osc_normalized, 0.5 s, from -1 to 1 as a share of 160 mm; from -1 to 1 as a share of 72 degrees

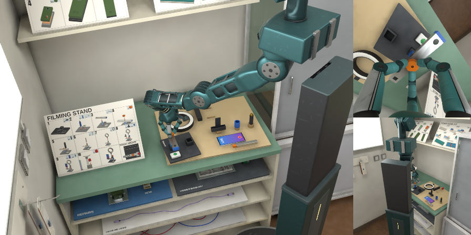R 556 85 131, 0 0 -100, 27 96 0, 22, tips 0 -19 152, 18 10 152, -16 9 152. Base. Camera -513 991 1375, 58 -51 -64, -71 -70 -7

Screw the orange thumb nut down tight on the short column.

[-0.002, -0.003, 0.001, -0.001, 0.002, 0.072, 0.90, 0.000, -0.031, 0.022, 0.039, 0.026, 0.026, -0.043, 0.031, 0.032, 0.000, 0.000, 0.000]
